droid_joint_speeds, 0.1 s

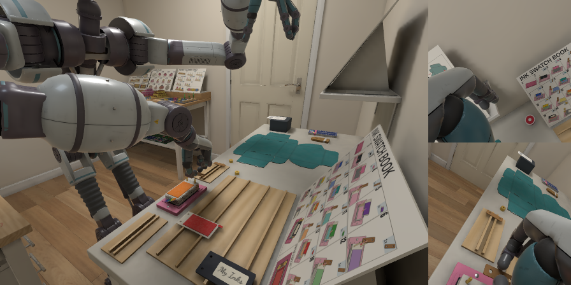R joints 101 42 -103 118 78 -39 -9, 528 25 66, -1 1 -100, 8 100 1, 2, tips 24 40 134, 27 70 136, 8 55 80. L joints 102 53 -46 118 68 -105 51, 659 240 496, 0 0 -100, -100 0 0, 119, tips 22 14 152, 30 -130 154, 6 -130 154. Torso joints 483. Base. Camera 906 -455 412, -51 78 -36, 84 54 -2

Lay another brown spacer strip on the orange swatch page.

[-0.01, 0.02, 0.00, -0.01, 0.02, 0.01, -0.04, 1.00, 0.000, 0.000, 0.000, 0.000, 0.000, 0.000, 0.000, 0.000, 0.000, 0.00, 0.00, 0.00, 0.00, 0.00, 0.00, 0.00, 0.00, 0.000, 0.000, 0.000, 0.000, 0.000, 0.000, 0.000, 0.000, 0.000, 0.000, 0.000, 0.000, 0.00]
